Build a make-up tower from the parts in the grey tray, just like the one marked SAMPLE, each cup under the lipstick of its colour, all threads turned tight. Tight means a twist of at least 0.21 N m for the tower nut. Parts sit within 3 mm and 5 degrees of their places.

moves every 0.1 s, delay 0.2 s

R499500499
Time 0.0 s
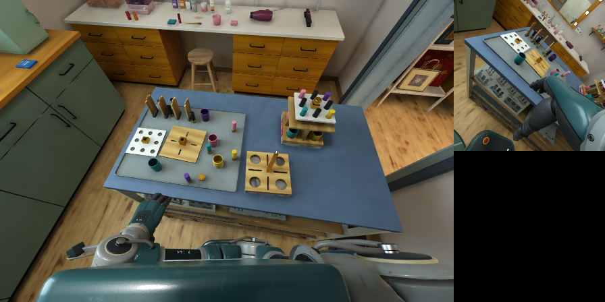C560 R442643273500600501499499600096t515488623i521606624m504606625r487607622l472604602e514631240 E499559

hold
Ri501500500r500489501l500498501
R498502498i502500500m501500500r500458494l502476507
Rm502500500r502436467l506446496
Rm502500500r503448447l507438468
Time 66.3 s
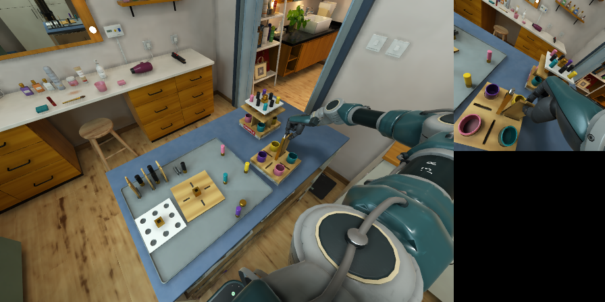C549 R576634391484599498445493583000t516538624i517553626m506545563r490543556l478542550e610552293 E461548

R501507497
hold
hold
hold
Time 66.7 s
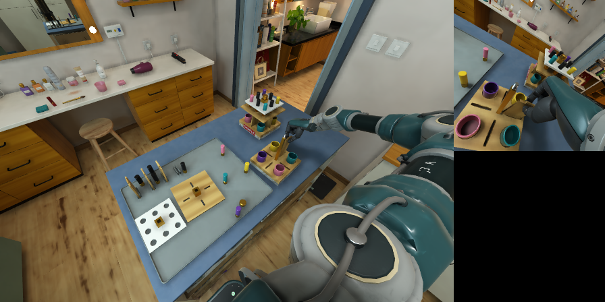C549 R576637391484599500447491585000t516538624i517553626m506545563r490543556l478542550e610552293 E461548

R501501498
R500501499
R499501499
hold
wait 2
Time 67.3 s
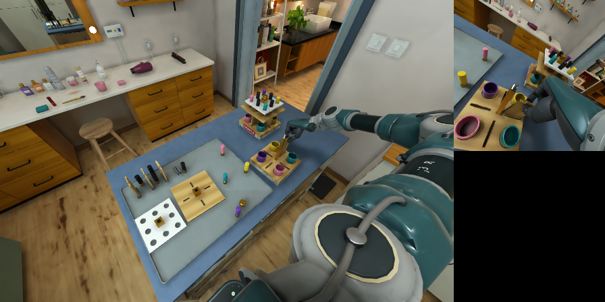C549 R575637391484599500447491585000t516538624i517553626m506545563r490543556l478542550e609552293 E461548

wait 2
R501501497500501500500
R502502498499501500500
R502504498
R501506498
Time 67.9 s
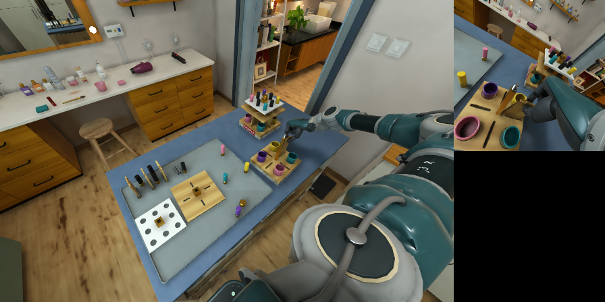C549 R576637391484599500448492585000t516538624i517553626m506545563r490543556l478542550e609552293 E461548

R502506498
R504503499501500500500
R506501500502500500500
R506501500
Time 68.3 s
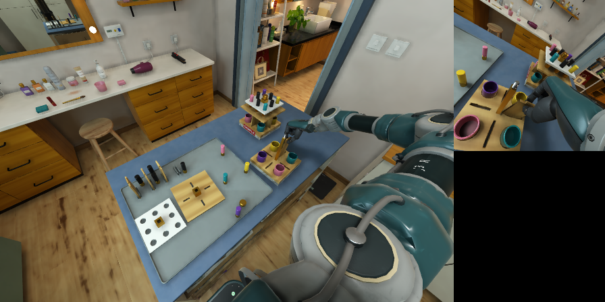C549 R576639392484599500448492585000t516538624i517553626m506545563r490543556l478542550e609553295 E461548

R506501500501500500500
R505501500502500499500
R503502499502500498500t506520492
R500502495503500497500
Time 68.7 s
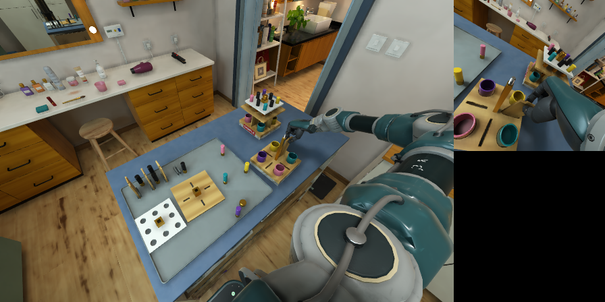C549 R578640393484599502448490585000t516538624i517553626m506545563r490543556l478542550e608553295 E461548

R497502493504500496500
R496502492504501495500
R496503493504501495500
R496503494504500496500
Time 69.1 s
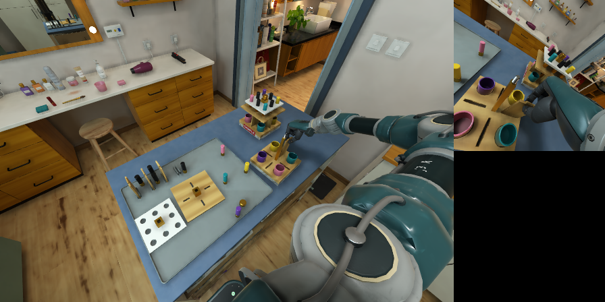C549 R577640392490599507448489584000t516538624i517553626m506545563r490543556l478542550e610552293 E461548

R498503495
R500504496
R502505497
R502506498
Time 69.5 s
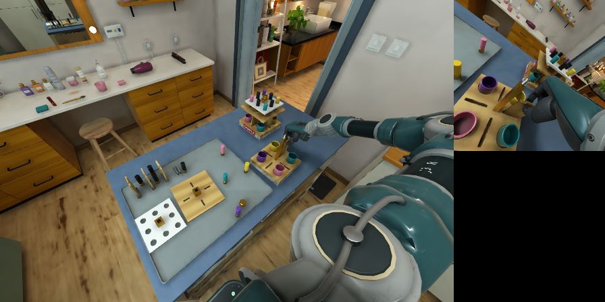C549 R576641391494599510447488584000t516538624i517553626m506545563r490543556l478542550e610551292 E461548

R502507498
R501507498
R501506498
hold
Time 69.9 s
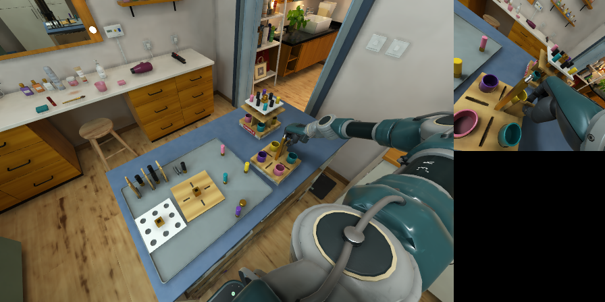C549 R576644391494599510447488584000t516538624i517553626m506545563r490543556l478542550e610552293 E461548

R500501497
R501501498
hold
hold
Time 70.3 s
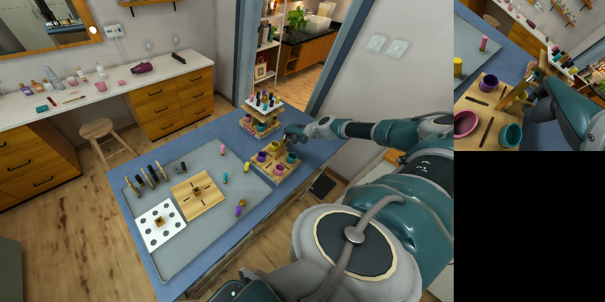C549 R576644391494599510447488584000t516538624i517553626m506545563r490543556l478542550e610552293 E461548

R501501497
hold
R502501497t505516494i502482493
R503501498t502506498i501493498
R502500498t499499500i499500500
Rt498499500i497501500
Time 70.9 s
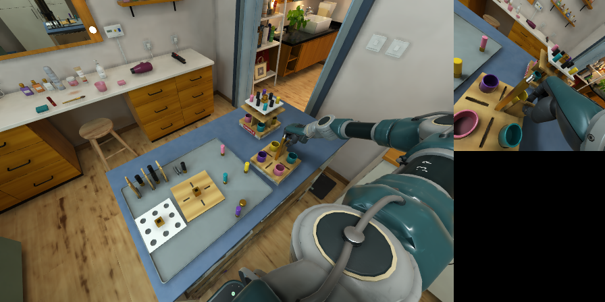C549 R576644391494599510447488584000t517538624i521553627m506545563r490543556l478542550e610552293 E461548

Rt499498500i499502500
Ri499502499
Rt501495500i499506499m500500501r500499501l500500501
Rt500492500i498510499m500499505r500498504l500498504
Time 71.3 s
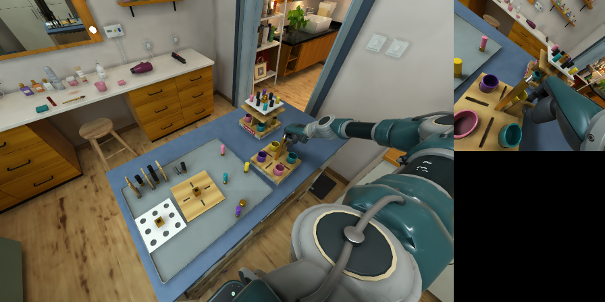C549 R576644391494599510447488584000t515536624i518555627m506545563r490543556l478542550e610552293 E461548

Rt500493500i498508500m500499508l501497504
Rt499497500m500500505r500499507l501499503
Rm500500502l501498503
Rt500501500m500500502l501499503
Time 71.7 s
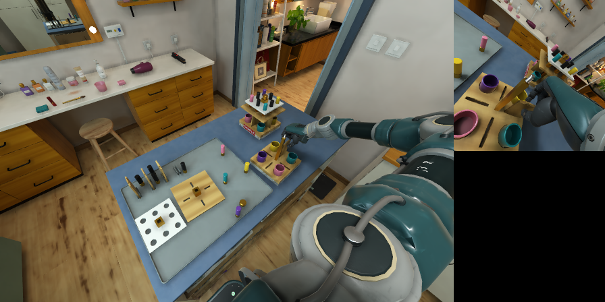C549 R576643391494599510447488584011t515528624i516564626m506543569r490541559l478540554e610552293 E461548

R502496498m500500502r500500502l501499503
R502488498500500499500m500500502r500500502
R501476498499501499500m500500502l500500502
R500464498m500500502
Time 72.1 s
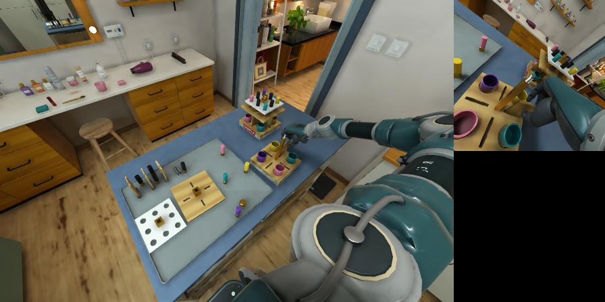C549 R576642391494599510447488584010t515529624i515565626m506543571r490541564l479538558e610551292 E461548

R494456498500503499500m500500502
R485453499500505499500m500500502l500501501
R473461499499508499500
R463473500499511499500
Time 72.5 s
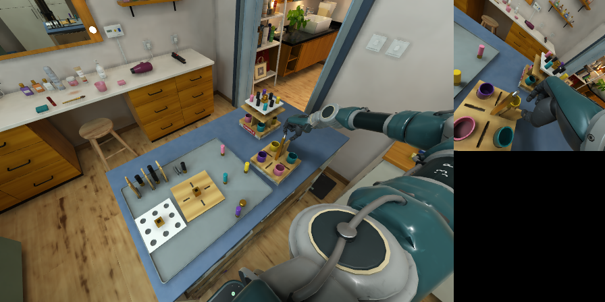C549 R572624391495599510450489586010t515529624i515565626m506543574r490541566l478539559e612545287 E461548

R456486500500513499500
R450495501500515499500
R447501501500517498500
R445504501501517498500
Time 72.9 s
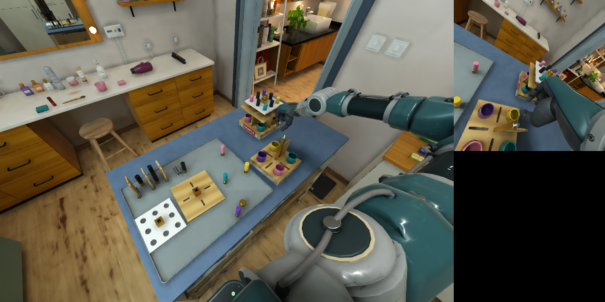C549 R556616391497600509463491592010t515529624i515565626m506543574r490541566l478539560e610543291 E461548

R444504501501517499500
R444504499501517499500
R444504497500517499500
R444505495500516499500
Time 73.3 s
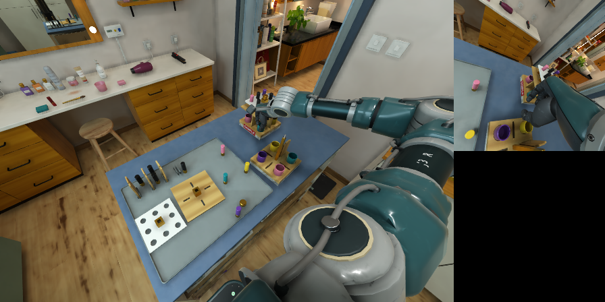C549 R533618392500600508485492599010t515529624i515565626m506543574r490541566l478539560e601553305 E461548

R444505493499516499500e428540550
R445506491499516499500e421535546
R445505489499516499500
R445505485499516499500
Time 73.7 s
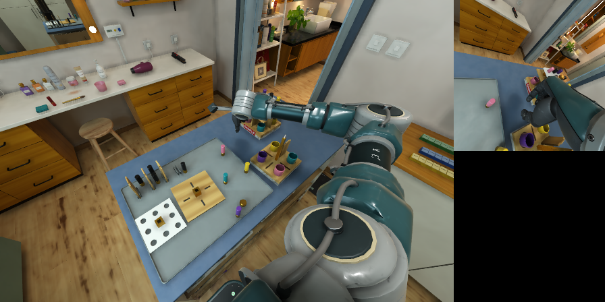C549 R506621390503600505511494599010t515529624i515565626m506543574r490541566l478539560e583565320 E461548

R444505482499516499500
R442504478499515499500
R441504474498514500500e408516513
R441504470498513501500
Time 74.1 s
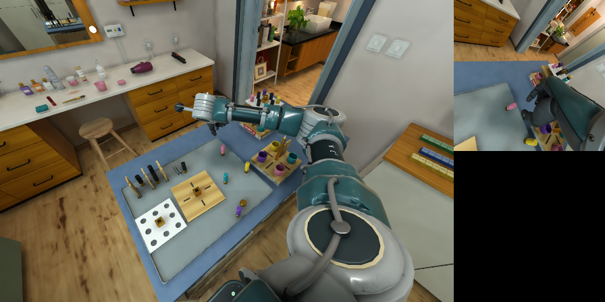C549 R484623385505600502535496593010t515529624i515565626m506543574r490541566l478539560e558574329 E461548

R441502468499512501500
R440502464499511501500
R438500462499510502500
R436499459499509503500
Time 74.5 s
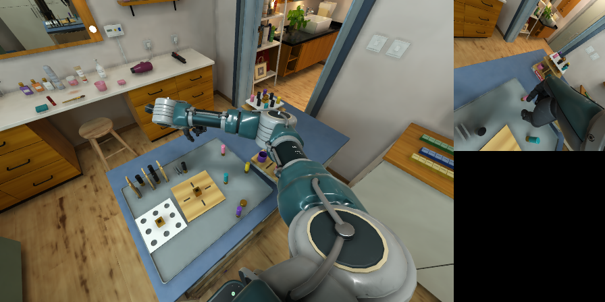C549 R462626377506600498556499583010t515529624i515565626m506543574r490541566l478539560e531578330 E461548

R435498458499507504500e409494472
R434498455499505505500
R435498454499502506500
R443505455499497507500
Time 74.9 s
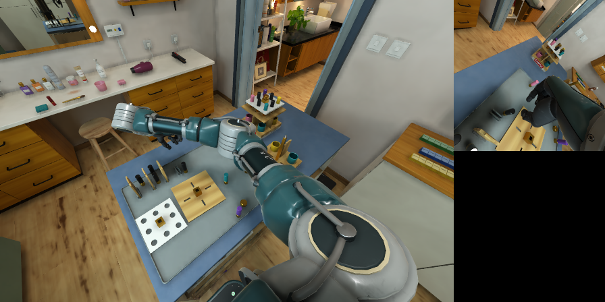C549 R444628368505600494571500570010t515529624i515565626m506543574r490541566l478539560e505579323 E461548

R451510457
R459509460500488508500e446488463
R463502461500485508500e454486468
R465491462e461486472
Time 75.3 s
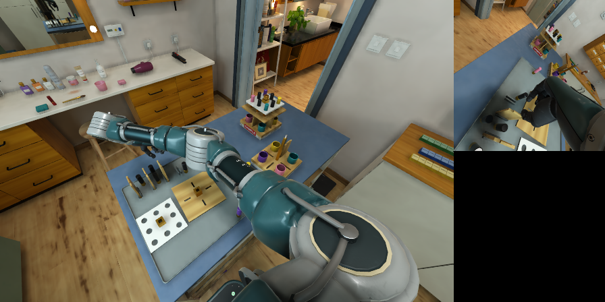C549 R432637363506599491580500560010t515529624i515565626m506543574r490541566l478539560e491580314 E461548

hold
hold
hold
R463486455499481509500
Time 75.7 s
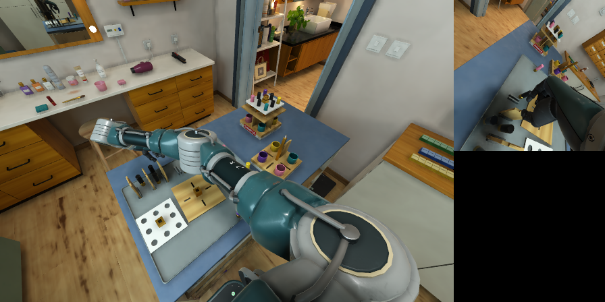C549 R432641364506600492582500558010t515529624i515565626m506543574r490541566l478539560e490579314 E461548

R464490453499480509500
R465497452499480510500
R464502454499481510500
R463502456499482509500
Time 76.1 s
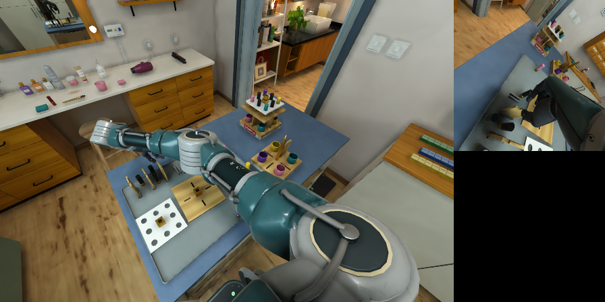C549 R431643362505600492579501561010t515529624i515565626m506543574r490541566l478539560e491581314 E461548

R464497457t500502500i500496500
R466492457t500504500i501494500
R467487458t500504500i501494500
Rt500504500i501494500
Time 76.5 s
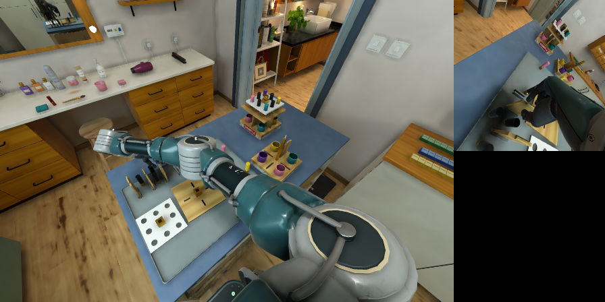C549 R431650361505600492579501562007t515531624i516562626m506543574r490541566l478539560e490584312 E461548

Rt500504500i500494500
Rt500504500i500494500
Rt500504500i501494499
Rt500501500i501497499
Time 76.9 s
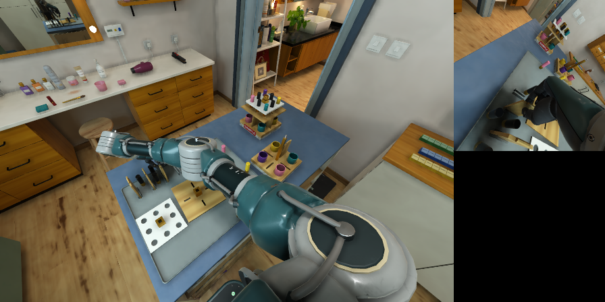C549 R431650361505600492579501561000t515535624i516555626m506543574r490541566l478539560e490584312 E461548

Rt501507498i502491497m500500499l501500499
R464483457t501516494i502484493m500500497r500500497l501500497
Rt502522491i504478490
Rm500500497r500500497
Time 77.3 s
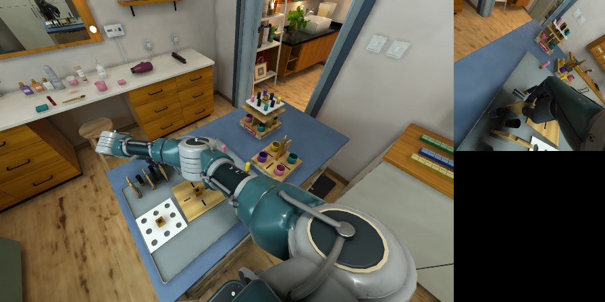C549 R431650361505600492579501561000t515536624i516553626m506543573r490541565l479539559e490584312 E461548

R464481458m500500497r500500497l501500498
R464477459m500500497l501501498
R468472461m500500497r500500497l501501498e471481485
R473463462499484508500m500500497r500501497l500500498
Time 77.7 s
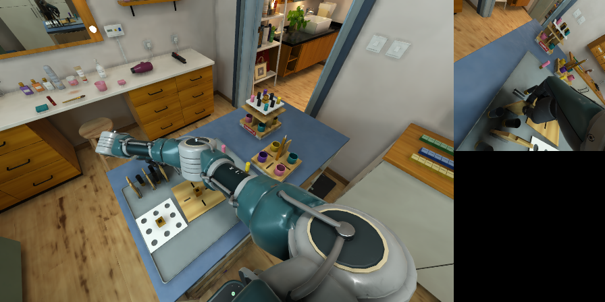C549 R431649361505600492579501561000t515537624i516552625m506543569r490541561l479540556e490584312 E461548

R478454465
R490453468498486505500m500500497r500501497l500500498
R505455475499487504500
R521466482499489503500
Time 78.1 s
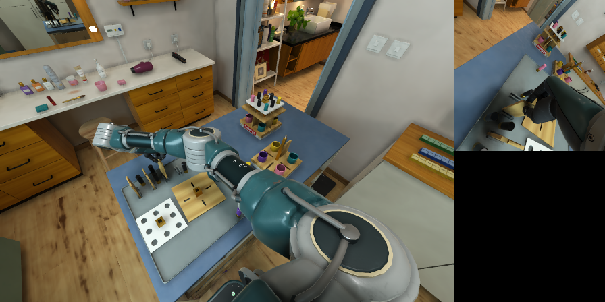C549 R434637363504600493579501562000t515538624i516552626m506543566r490541558l479540553e497578319 E461548

R532479487499489502500t503520492m500501498r500501498l500501499e518492511
R539490491498491501500e520491511
R541493495498492501500e521493509
R542495497498493501500
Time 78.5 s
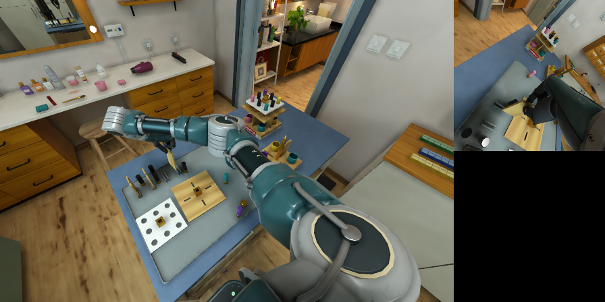C549 R450629366505600492578501563000t515538624i516552626m506544564r490542556l478541552e516575328 E461548

R544496498499493500500
R546497500499494499500e518490505
R547498501498495499500e517488504
R547497504498496499500
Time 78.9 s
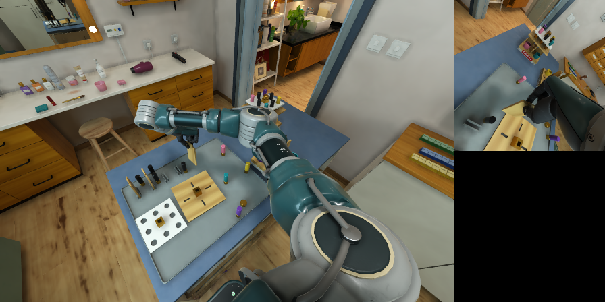C549 R474628373507599491577500564000t515538624i516552626m506545563r490542556l478541552e536572332 E461548

R547498504498496499500
R548498505499497499500
R548498506499497499500
R548498507499497498500e510497498
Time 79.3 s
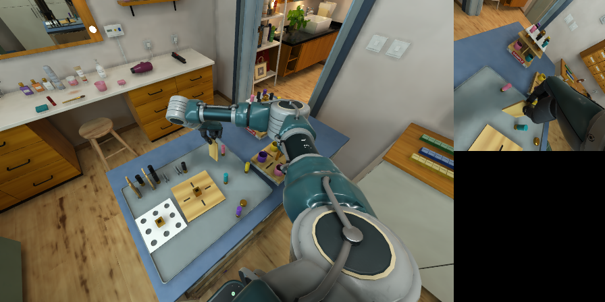C549 R494627378509599490577500564000t515538624i516552626m506545563r490542556l478541552e555569331 E461548

R549499508e507496499
R549498509499498499500e507497498
R551498510499498499500e504499499
R551499511499499498500e503500498
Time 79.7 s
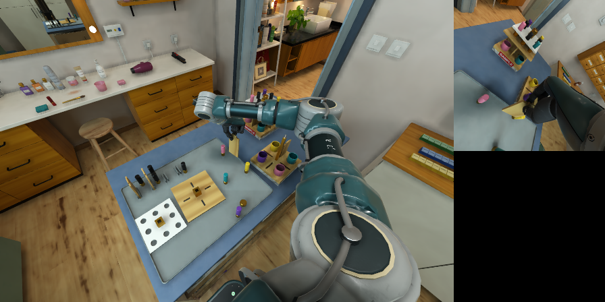C549 R516627384512599489577498564000t515538624i516552626m506545563r490542556l478541552e571565326 E461548

R552499511e498501501
R550499511500499498500
R548500510500499498500
R540504508
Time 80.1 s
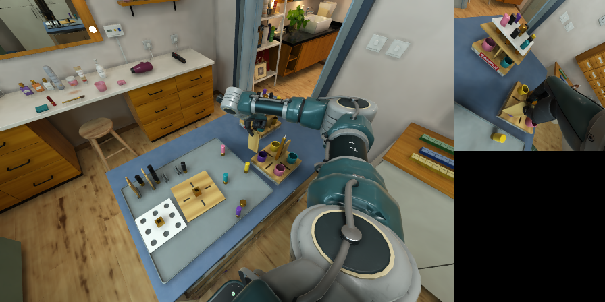C549 R539626390514598488577497564000t515538624i516552626m506545563r490542556l478541552e583561320 E461548

R530509505t504520492l500501499
R517512501500500500500
R507513498
R501509497
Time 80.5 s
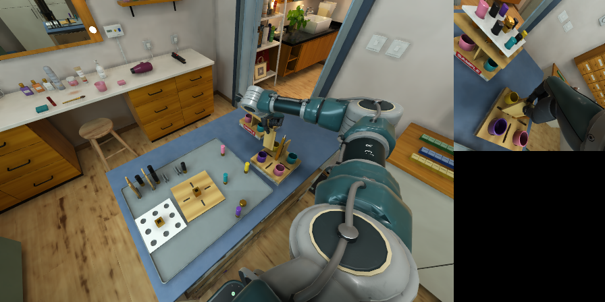C549 R554629394516598487576496565000t515538624i516552626m506545563r490542556l478542551e588560316 E461548

R500504497
hold
R500500497500499500500
hold
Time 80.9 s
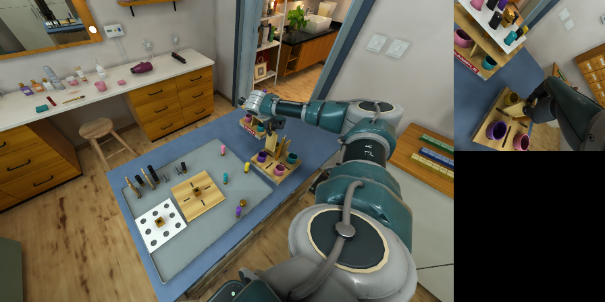C549 R555631394516598487577496564000t515538624i516552626m506545563r490542556l478542551e588561316 E461548

hold
R500504497
R502509496501500499500
R502513495501501498500
R501514494500501497500
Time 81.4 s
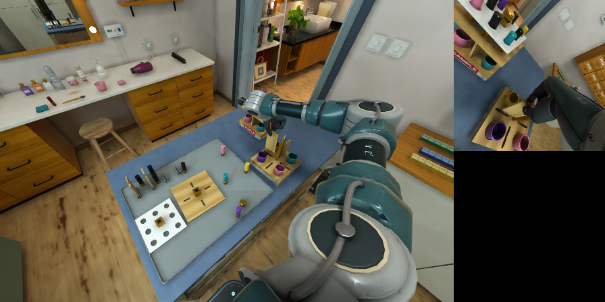C549 R556633394517598488576495564000t515538624i516552626m506545563r490542556l478542551e588561317 E461548

R500512495
R499510496
hold
hold
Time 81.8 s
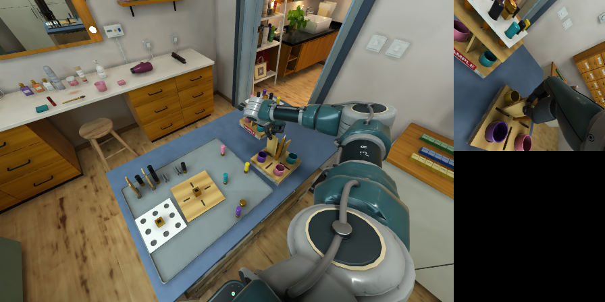C549 R557637393519597487577493563000t515538624i516552626m506545563r490542556l478542551e587563317 E461548

hold
R499501497
R499503496
R498504496
R498505497
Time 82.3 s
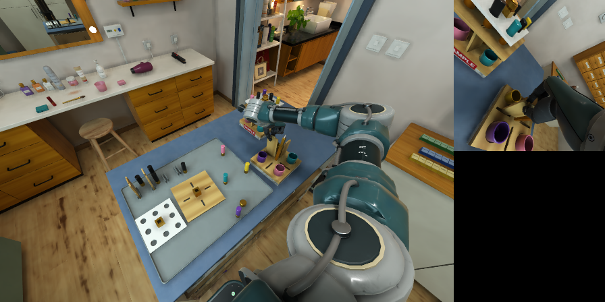C549 R557638393519597487577493563000t515538624i516552626m506545563r490542556l478542551e586563317 E461548

R498506497
R497505498
R495503499501499501500
R494501500
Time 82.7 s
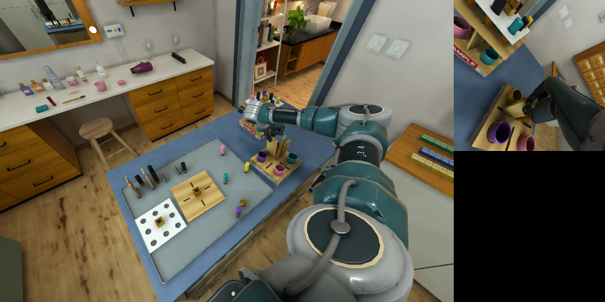C549 R557640393519597487577493563000t515538624i516552626m506545563r490542556l478542551e586564318 E461548

R493501501
R493501501501499501500t505521491i504480491
R493501500
R498502497502499502500
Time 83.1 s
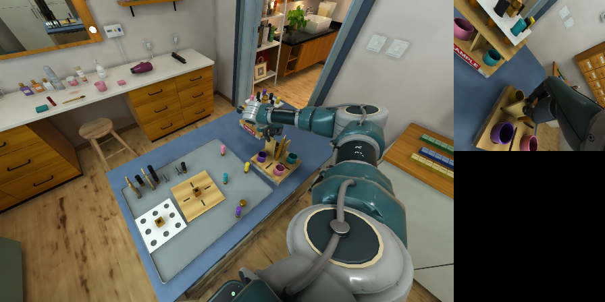C549 R555641395519598488577493563000t515538624i516552626m506545563r490542556l478542551e584565319 E461548

R502502494504500504500
R505502492505500505500
R505502492505500504500
R504502492505499504500
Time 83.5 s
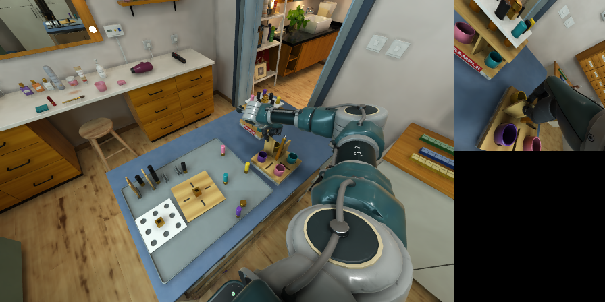C549 R555641395515599492578493562000t516538624i516553626m506545563r490542556l478542551e587564317 E461548

R502502493504499503500
R503503495502500502500
R502505497
R502506498
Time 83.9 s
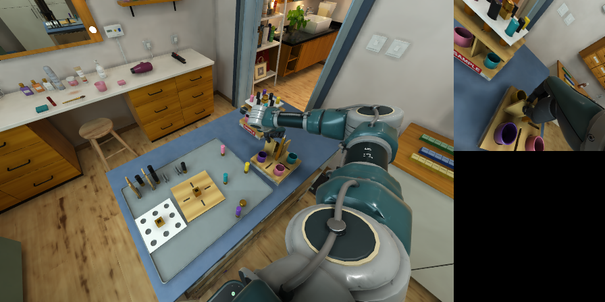C549 R556642393511599498578493562000t516538624i516553626m506545563r490542556l478542551e590563315 E461548

R501506498
R501506498
R501506498
R502505498
